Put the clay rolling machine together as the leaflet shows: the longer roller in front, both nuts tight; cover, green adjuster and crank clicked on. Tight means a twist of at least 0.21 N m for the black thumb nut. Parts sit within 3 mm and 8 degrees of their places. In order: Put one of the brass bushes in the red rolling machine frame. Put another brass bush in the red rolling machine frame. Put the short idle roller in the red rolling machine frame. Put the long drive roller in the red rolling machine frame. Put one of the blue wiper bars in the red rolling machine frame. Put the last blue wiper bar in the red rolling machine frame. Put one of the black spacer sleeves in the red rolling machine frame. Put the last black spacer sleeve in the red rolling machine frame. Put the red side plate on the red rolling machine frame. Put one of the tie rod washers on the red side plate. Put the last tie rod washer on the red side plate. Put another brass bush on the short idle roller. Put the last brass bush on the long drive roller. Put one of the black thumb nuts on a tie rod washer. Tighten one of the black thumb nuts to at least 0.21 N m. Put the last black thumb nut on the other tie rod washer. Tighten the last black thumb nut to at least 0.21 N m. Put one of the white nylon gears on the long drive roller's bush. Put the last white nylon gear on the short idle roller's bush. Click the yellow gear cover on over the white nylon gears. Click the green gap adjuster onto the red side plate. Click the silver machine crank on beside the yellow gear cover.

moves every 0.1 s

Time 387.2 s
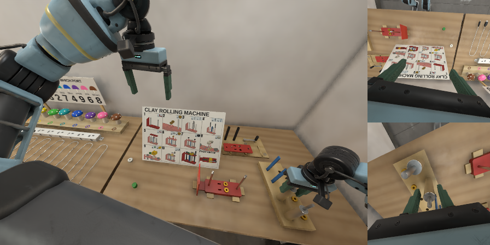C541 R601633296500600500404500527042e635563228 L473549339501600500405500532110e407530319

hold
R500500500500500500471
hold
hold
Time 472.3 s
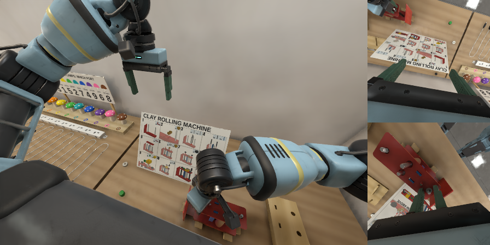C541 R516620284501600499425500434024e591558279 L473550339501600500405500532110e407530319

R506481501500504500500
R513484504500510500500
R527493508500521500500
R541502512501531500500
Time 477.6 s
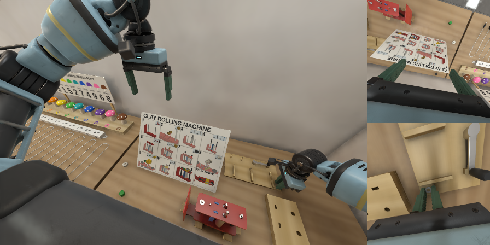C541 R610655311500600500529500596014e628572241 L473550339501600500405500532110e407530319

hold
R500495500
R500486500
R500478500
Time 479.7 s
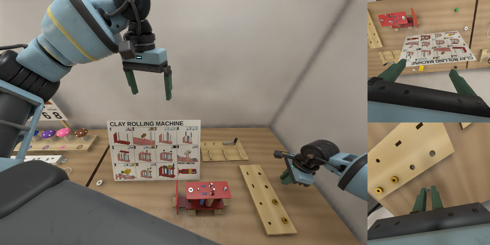C541 R611643311500600500529500596014e631566243 L474550339501600500405500532110e406530317

B490518439
B491515446
B493512458
B495508471
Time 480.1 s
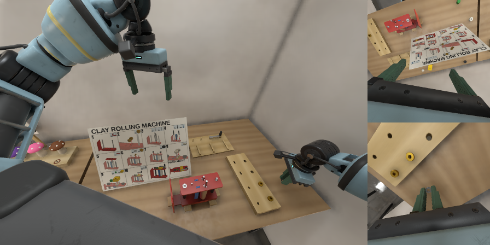C541 R610643311500600500529500596014e631566241 L474550339500600500405500532110e407530318

B497504485
hold
hold
hold
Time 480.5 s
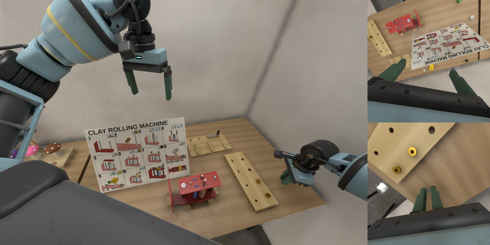C541 R610643311500600500529500596014e630566239 L473550339500600500405500532110e407530319

hold
hold
R491494499500494500500
R481488498500486500500
R468482498500477499500
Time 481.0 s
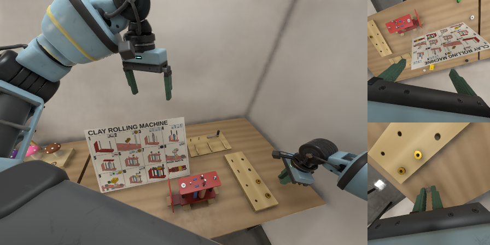C541 R606640310500600500519500598014e630565240 L473550339501600500405500532110e407530319

R457479497500469499500
R450479496499463500500
R447479496499461500500
R446479496499460500500
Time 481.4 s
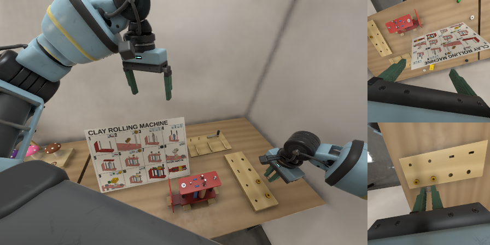C541 R585631309501600500466500594014e628563246 L473550339501600500405500532110e407530319

R445479496499460500500
R444480496499459500500e481490529
R444481496500459500500e477489530
R444482495499459500500e474491531
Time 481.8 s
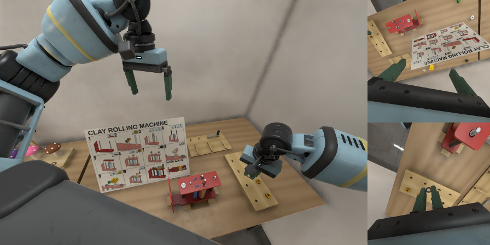C541 R561622307501600499417501555014e619559259 L473550339500600500405500532110e407530319

R445483496499460500500e470492531
R447487496499461500500
R451489496500464500500
R462495496500472500500
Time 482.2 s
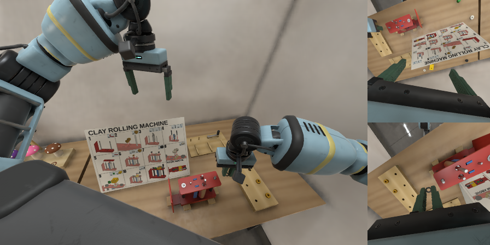C541 R538616306502600499400502499014e605556272 L474550339501600500405500532110e407530319

R474499498500481501500
R484503499499488501500
R493506500500495500500
R498504500500499500500
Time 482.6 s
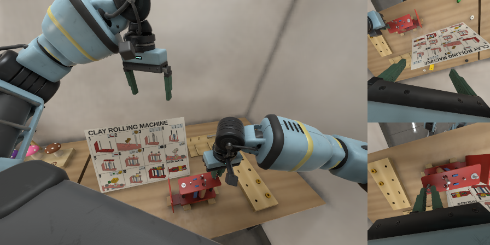C541 R530617305502600499402501479014e600557275 L474550339501600500405500532110e407530319

hold
hold
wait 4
R500501500
R500504501
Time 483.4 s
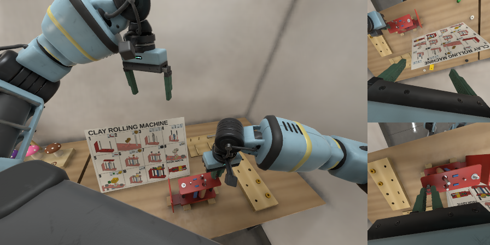C541 R530617305501600499402501479014e600557275 L474550339501600500405500532110e407530319

R501505501
R501505501
R501505501
R500506500
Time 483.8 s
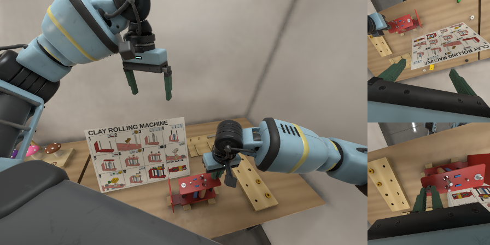C541 R530619306501600499402501479014e599558275 L474550339501600500405500532110e407530319

R500506500
R500505500
R500505500
R500506500
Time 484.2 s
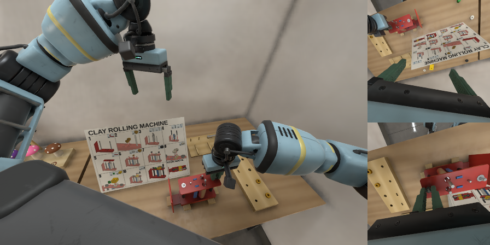C541 R530622305501600499402501479014e599559275 L474550339501600500405500532110e407530319

R500506500
R500505500
R500504500
R500500500
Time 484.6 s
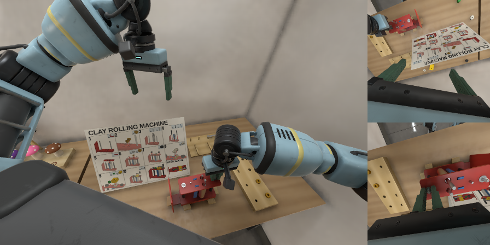C541 R530623306501600499402501479014e599560275 L474550340501600500405500532110e407530319

hold
hold
hold
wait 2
R500500500500500500510
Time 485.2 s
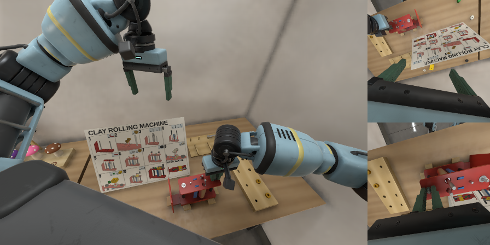C541 R530623305501600499402501479014e599560275 L474550339501600500405500532110e407530319

hold
hold
hold
R500499500
R500491500
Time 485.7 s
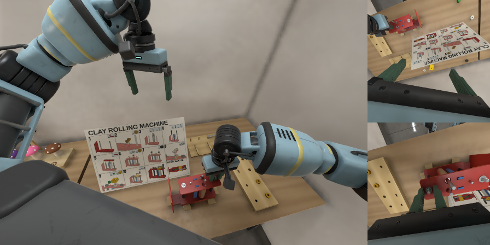C541 R530623305501600499402501479024e599560275 L474550339501600500405500532110e407530319

R501483500500500500512
R505481500
R511484499500501500500
R525493497500504500500
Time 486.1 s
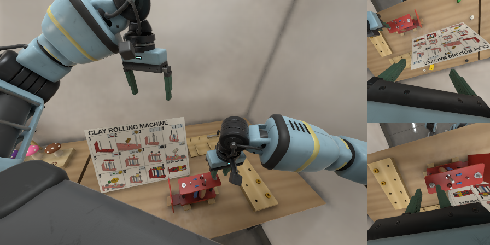C541 R534615305501600499402501480036e602556274 L474550339501600500405501532110e407530319

R538503496500506500500
R547512495500507500500
R552517494501508500500
R553521494501508500500
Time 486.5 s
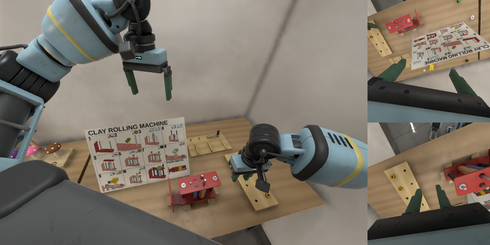C541 R555621303501600500400501492036e616558262 L474550339501600500405501532110e407530319

R552522494500508500500
R552523494500508500500
R551525494500508500500
R547525495501507500500e517504470
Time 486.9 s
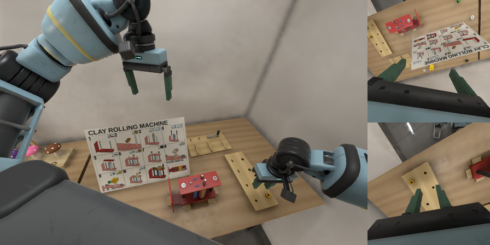C541 R577632300500600499400500504036e628562246 L474550339501600500405501532110e407530319

R543524496501506500500e513502474
R533520496500505500500
R523516497500504500500
R513511499
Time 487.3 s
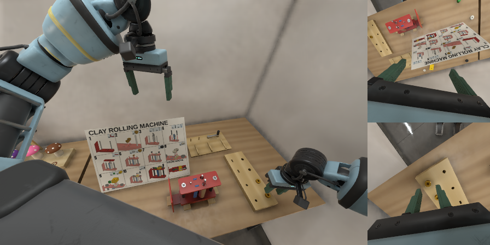C541 R591640298500600500401500511036e632563238 L474550340501600500405500532110e407530319

R506507500500501500500
R503504500
R501501500
hold
hold
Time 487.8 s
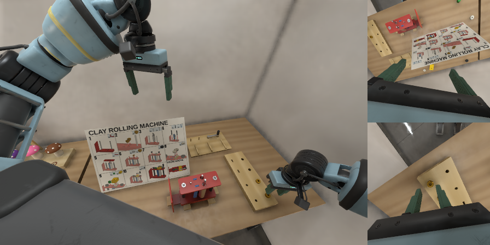C541 R592642298500600500401500511036e632564237 L474550340501600500405500532110e407530319

hold
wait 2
R498510500
R496519500
R496521500500501500500
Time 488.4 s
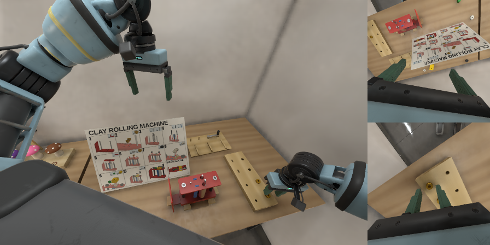C541 R591646298500600500401500511036e631566238 L474550340501600500405500532110e407530319

R499518501
R500511500
hold
hold
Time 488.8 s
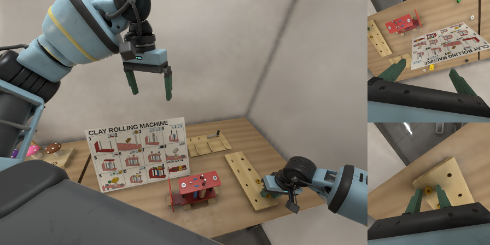C541 R590651299500600500401500512036e630568239 L474550340501600500405500532110e407530319

hold
R500500500500500500473
hold
hold
hold
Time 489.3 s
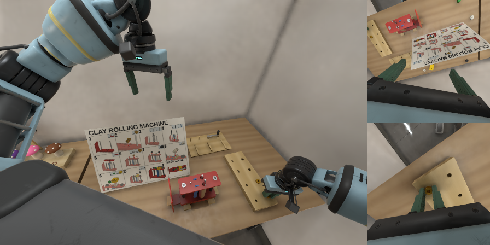C541 R590651298500600500401500512018e630568239 L474550340501600500405500532110e407530319

hold
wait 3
R500495500
R500487500
R494478501500499500500
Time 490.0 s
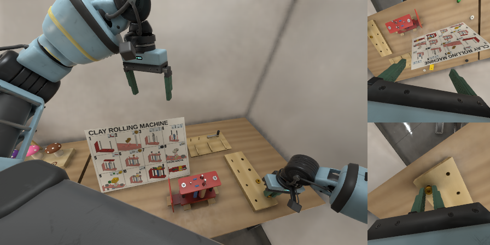C541 R590647299500600500401500512018e631567238 L474550340501600500405500532110e407530319

R483473501500498500500
R471471502500496500500
R461469504500495500500
R453468505500494500500
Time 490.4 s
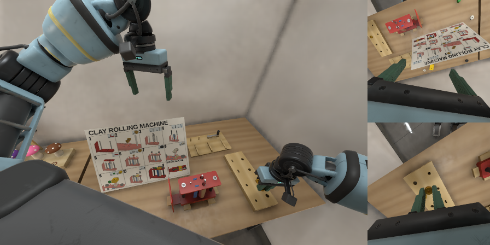C541 R576633300500600501400500506018e629564244 L474550340501600500405500532110e407530319

R451470505499493500500e482489534
R449471505500493500500e478488536
R449473504500494500500
R448473505500494500500
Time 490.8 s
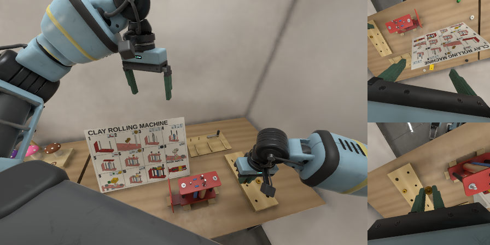C541 R554620302501600501400501495018e620559258 L473550339501600500405500532110e407530319

R447476505499493500500
R448478506500493500500
R447479505500493500500
R449482504500493500500
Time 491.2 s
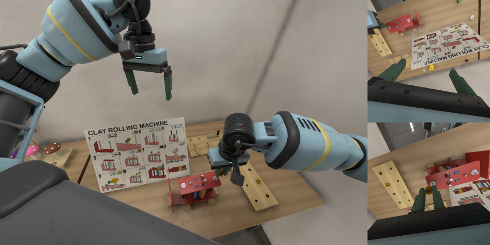C541 R530611304501600500401501484018e603555273 L473550339500600500405500532110e407530319

R455488504500494500500
R466497503500496500500
R480506502500498501500
R491511501500499501500
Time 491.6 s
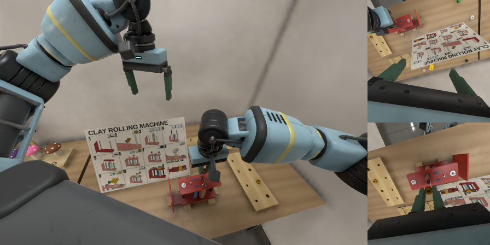C541 R517611306501600500402501479018e590554280 L474550339501600500405500532110e407530319

R498511501
R500507500
R500503500
hold
hold
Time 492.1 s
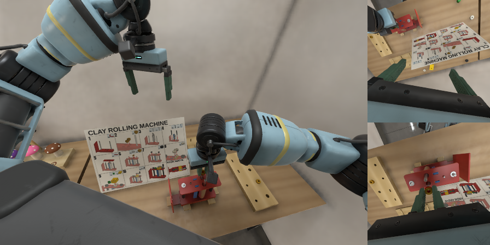C541 R517613306501600500402501479018e589556281 L473550339501600500405500532110e407530319

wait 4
R501501500
R501503499
R500504499
R500504500
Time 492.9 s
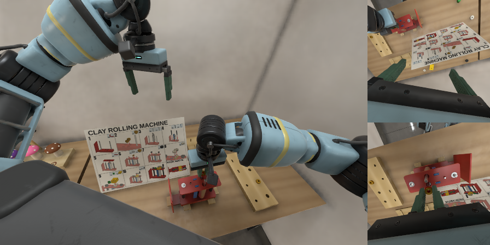C541 R517614306501600500402501479018e590556281 L473550339501600500405500532110e407530319

R501504500501500500500
R501504499
R500504499
R500505500
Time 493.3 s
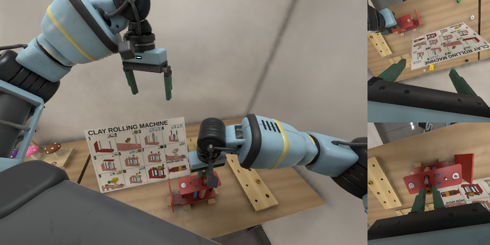C541 R517616305501600501402501479018e590557280 L473550339501600500405500532110e407530319

R500504500
R500504500
R500505500
R500500500
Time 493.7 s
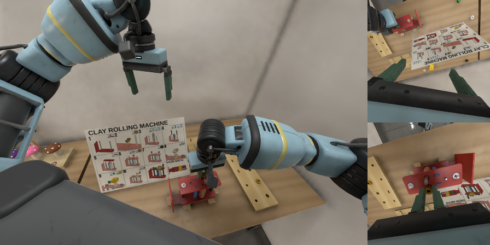C541 R517617306501600502402501479018e590558280 L474550339501600500405500532110e407530319

hold
R500500500
hold
hold
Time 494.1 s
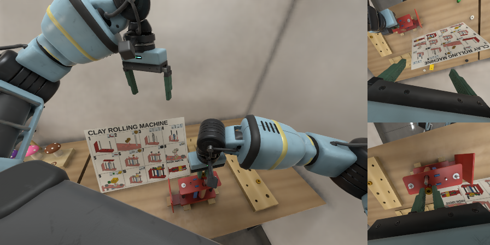C541 R517617305501600501402501479018e590558280 L473550339501600500405500532110e407530319

hold
hold
R500501499
R500502498
hold
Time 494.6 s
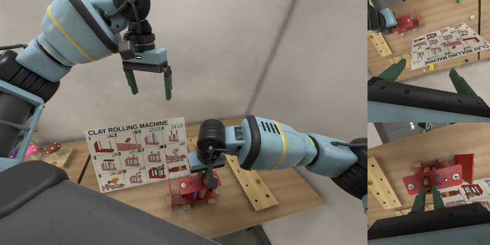C541 R517617305501600501402501479018e590558280 L474550339501600500405500532110e407530319

R500502500
R500502501
R500502502
hold
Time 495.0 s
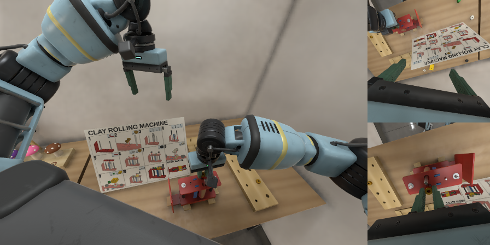C541 R517617306501600501402501479018e590558280 L473550339501600500405500532110e407530319

R500503501
R501503500
hold
R502503499
R502503498
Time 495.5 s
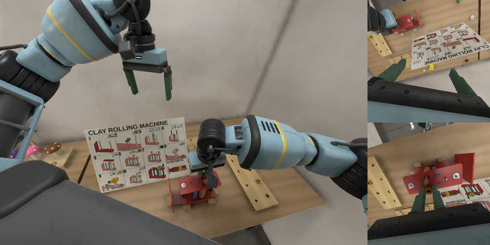C541 R518617306501600501402501479018e590558280 L474550339501600500405500532110e407530319

R501503498
R500504498
R500504499
R499504500
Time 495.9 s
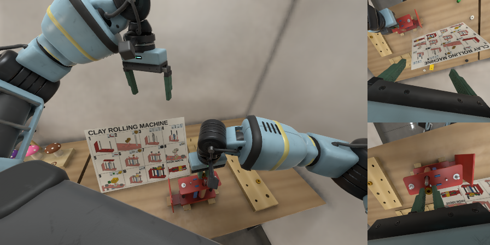C541 R518617305501600502402501479018e591558280 L474550339501600500405500532110e407530319

R500506501
R500508500
R501510499
R501511500
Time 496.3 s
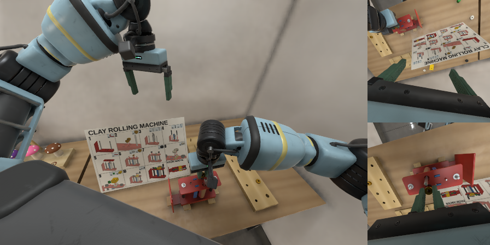C541 R517618306501600502402501479018e590558280 L474550339501600500405500532110e407530319

R500499500
hold
hold
hold
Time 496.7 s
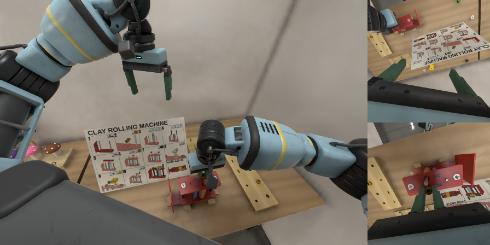C541 R517618305501600501402501479018e590558280 L473550339501600500405500532110e407530319

hold
hold
R500494500
R501490500
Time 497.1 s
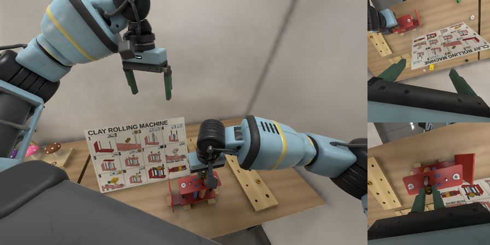C541 R517616305501600501402501479018e590558280 L473550339501600500405500532110e407530319

R501490500
R500491500
hold
hold
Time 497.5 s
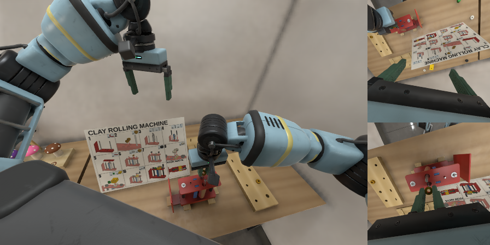C541 R518613305501600501402501479018e590556280 L473550339501600500405500532110e407530319

R500500500
hold
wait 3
R500502500
R500504500
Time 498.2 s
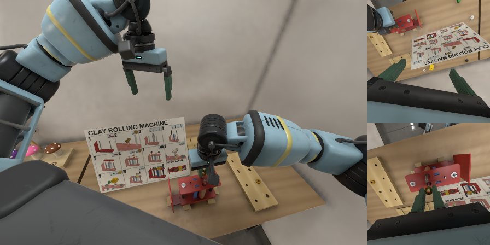C541 R518613305501600501402501479018e590556280 L473550339501600500405500532110e407530319

R499505500
R499505500
R500505500
R500505500499500500500
